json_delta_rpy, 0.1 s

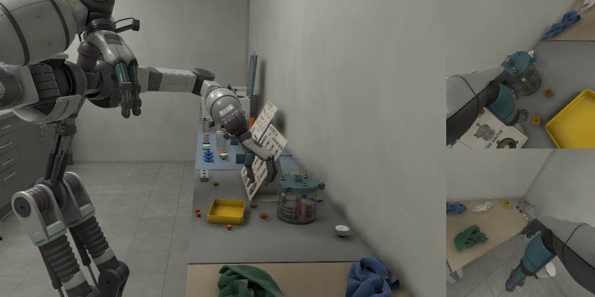R 459 -387 1298, -1 1 -100, 75 -66 -1, 119, tips 21 -14 152, 30 130 154, 6 130 155. L 648 283 926, 1 0 -100, -100 4 -1, 36, tips 22 -30 153, 34 -86 154, 9 -86 155. Base. Camera 953 -1176 1417, -29 93 -24, 95 30 1

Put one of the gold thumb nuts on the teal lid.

{"left": {"position": {"x": -5.4, "y": 1.1, "z": -17.8}, "rotation": {"roll": -0.1, "pitch": -0.1, "yaw": -1.2}}}
